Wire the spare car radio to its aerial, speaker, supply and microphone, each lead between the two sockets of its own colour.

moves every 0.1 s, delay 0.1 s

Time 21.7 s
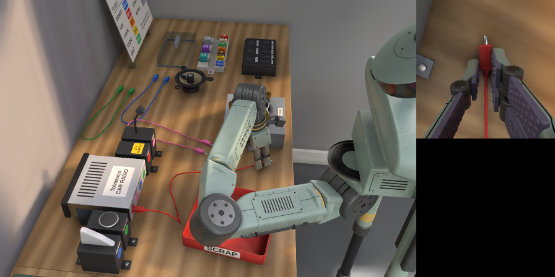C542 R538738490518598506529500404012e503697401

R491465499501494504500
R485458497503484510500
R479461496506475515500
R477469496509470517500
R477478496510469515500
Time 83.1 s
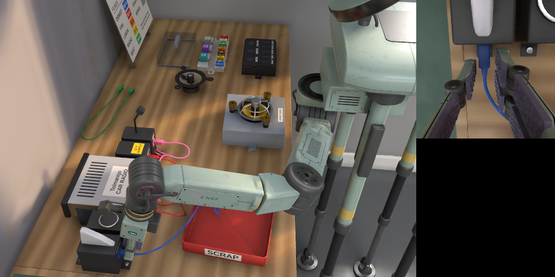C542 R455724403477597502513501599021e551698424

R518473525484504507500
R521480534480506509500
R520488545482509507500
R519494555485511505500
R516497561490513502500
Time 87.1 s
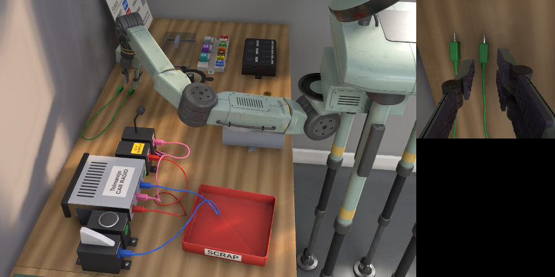C542 R432728578491597522594516470025e492691494

R491519499500503488500
R495517501500501492500
R498516502500501496500
R499510501
R499503500500500500500
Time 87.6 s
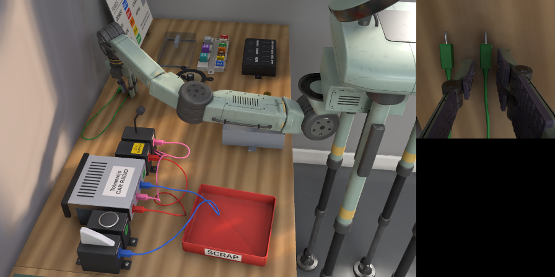C542 R429738578508597522594500467025e490697505

R500500500
R500500500500500500475
R500500500
hold
hold
hold
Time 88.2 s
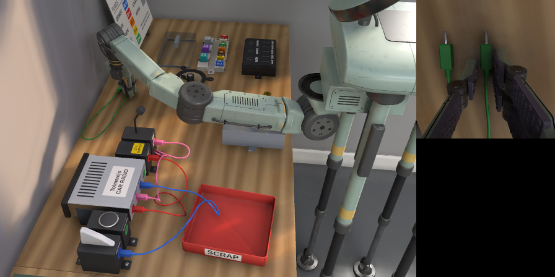C542 R429738578508597522594500467013e489697505

hold
hold
hold
R502482496499499502500
R505465492499497504500
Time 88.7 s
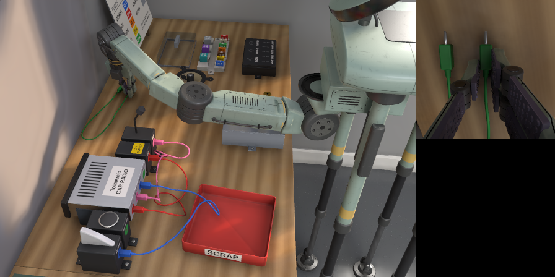C542 R429737578508597522594500467012e490696505

R512458486500493511500
R517463482500490517500
R523467476501487520500
R529473472502484521500
R534480467503481520500e531480441
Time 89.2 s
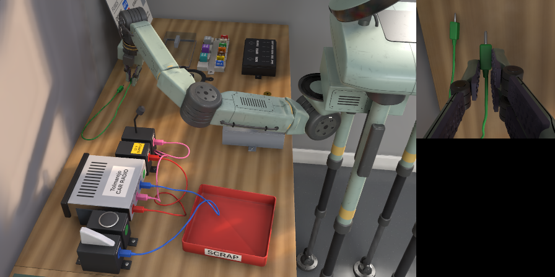C542 R436718570480596520595523482012e496685485

R539487461504479513500e532488446
R542492456506477506500e527504452
R543496452507476500500e526510456
R542498451507476496500e529506461
R541500452507476494500
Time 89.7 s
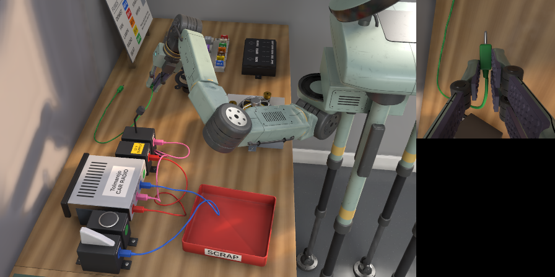C542 R460711545452587513586543527012e516681451

R540500450507476495500
R533500447506475496500
R526500441506473496500e549500466
R514500439506473497500e549500471
R503500436505473498500
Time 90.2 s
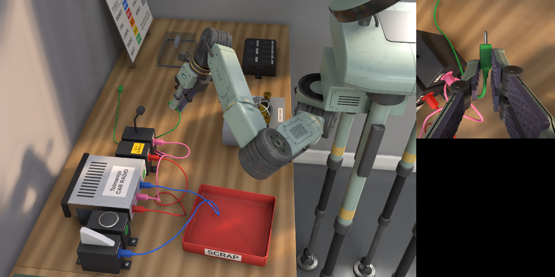C542 R478711516454589502565532569012e541683432

R494501435505474498500
R490503434506475498500
R489507437509476497500
R489513441511478494500
R487521447513482490500
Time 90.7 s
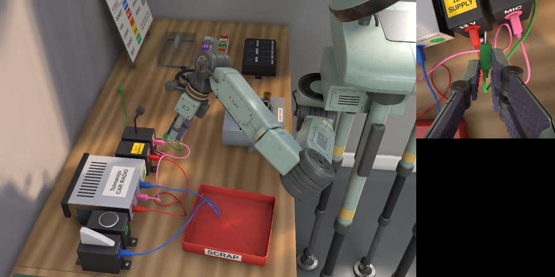C542 R475713485458590494531521593012e557689425

R486527460512487488500
R486527478507492489500
R489522492502496492500
R494512499499499496500
R498503500
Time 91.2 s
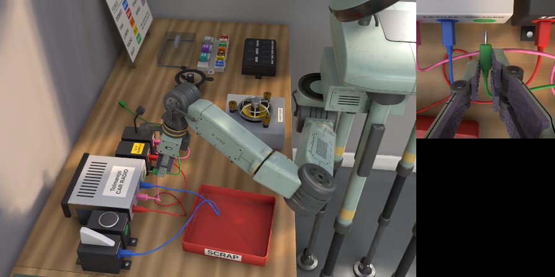C542 R468725467476597502511500599012e557697423

hold
hold
hold
R497501501501501500500
R495503501
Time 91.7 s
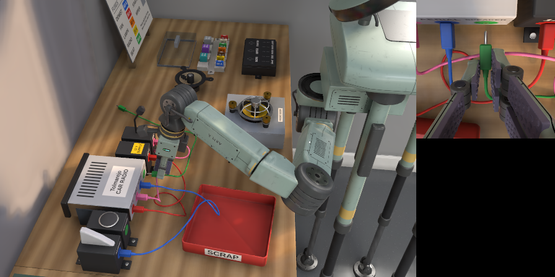C542 R468726467477597502511501599012e555697423

R494503501501501500500
R495501501
R495499501
R495499500
R496500501
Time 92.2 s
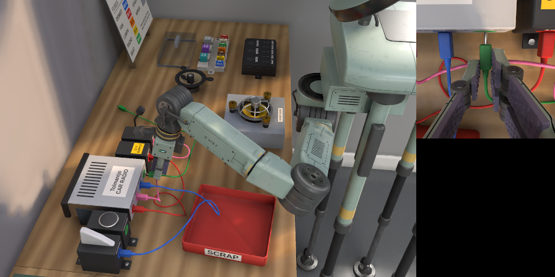C542 R465727467477597503512500599012e553697424

hold
hold
R494500502500500501500
R490501502500500502500
R488501502501500503500
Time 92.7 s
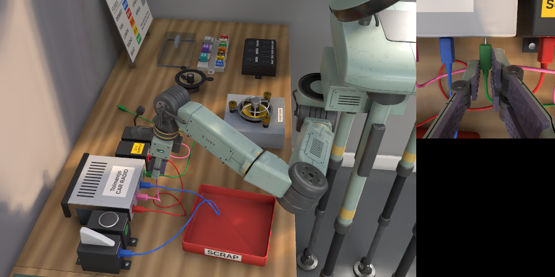C542 R464727467477597503512500599012e553697424

R487502502501500505500
hold
hold
R497500501500500500500
R501500501500500499500
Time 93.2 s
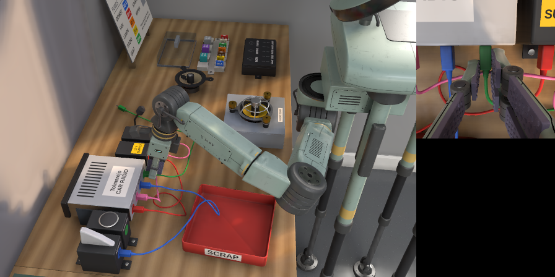C542 R462727467476597503512500599012e551697424

R502500501500500499500
hold
hold
R500500500500500500500
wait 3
R501500500500500500510
R501500500500500500509
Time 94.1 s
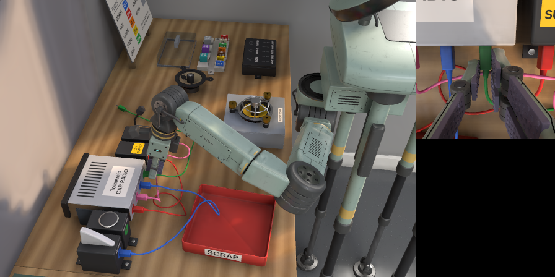C542 R462727467476597502512500599012e552697424

hold
hold
R502493501
R506478504500501501500
R513467512497501504511
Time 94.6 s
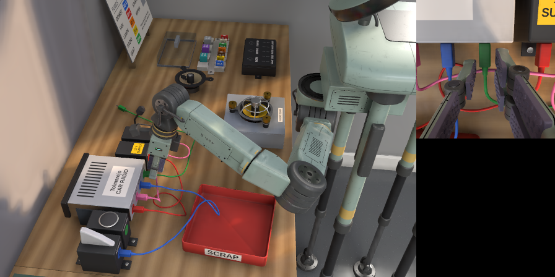C542 R464723468476597503512500599021e552695424

R521468528493503510500
R526476543491505514500
R525487554493506513500
R521494559496507509500
R516498561500508504500
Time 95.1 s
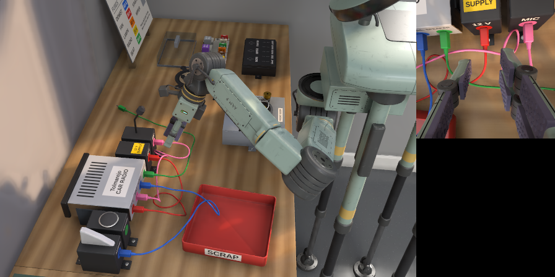C542 R475712488457590494518515597032e556686426

R510499563503510501500
R496500562503511501500e458492520
R478501553502511501500e455495524
R458501540501511501500
R445500528499510502500
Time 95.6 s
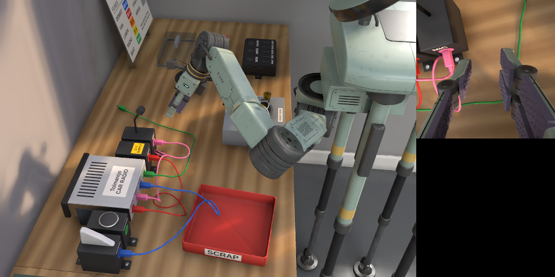C542 R472712519454589504535514592032e538679435

R442500526499509503500
R446502532499509503500
R457507542500509503500
R467512549501508502500
R473519548501507501500
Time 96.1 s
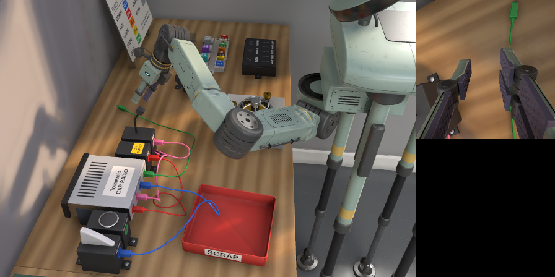C542 R445713538452587510550517585032e517679451

R478522541501506501500
R483520530501505501500
R489514518501503501500
R495507508
hold
